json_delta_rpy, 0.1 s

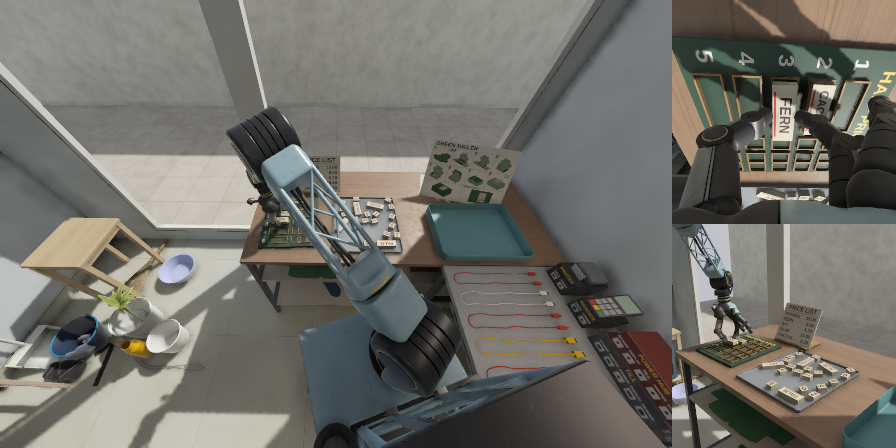R 781 251 56, 2 -7 -100, 97 -25 4, 29, tips 0 -28 176, 30 113 167, 0 24 178, -30 113 166. Camera 13 182 908, 60 -18 -78, -29 -96 0

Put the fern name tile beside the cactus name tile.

{"arm": {"position": {"x": 0.0, "y": 0.0, "z": -1.8}, "grip": 0.09}}
